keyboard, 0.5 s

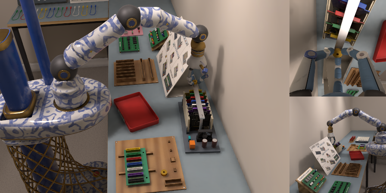R 213 859 1178, -1 100 0, -97 -1 24, 19, tips 0 -19 145, 15 10 145, -14 9 145. Base. Camera 1003, -2 63 78, 100 3 0

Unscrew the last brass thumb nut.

> a2 f2 w1 q1 x15 thumb 0 -3 2 index 4 2 3 middle -5 2 4
